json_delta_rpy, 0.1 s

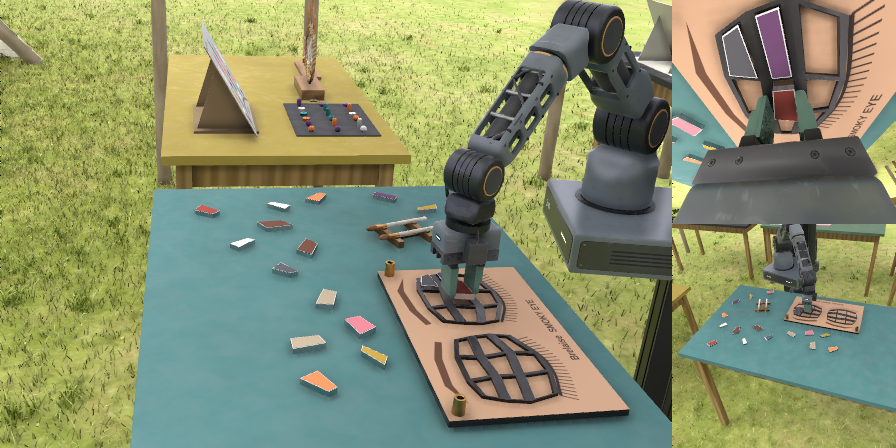R 403 397 844, 0 0 -100, -94 -34 0, 29. Base. Camera 558 1566 1441, 4 -92 -40, -100 -7 5

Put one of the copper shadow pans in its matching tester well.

{"arm": {"position": {"x": -0.1, "y": 0.2, "z": -1.2}, "grip": 0.00}}
